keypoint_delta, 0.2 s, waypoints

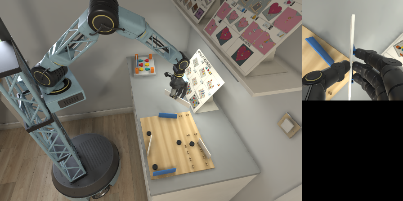R 182 819 854, 6 100 5, 67 -8 74, 0, tips 0 -16 175, 30 12 178, 0 7 177, -30 12 178. Camera 966, 1 71 70, 100 -1 0

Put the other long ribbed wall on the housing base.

R454497663499500498472499517t500517492i500488495m500494497r500489496
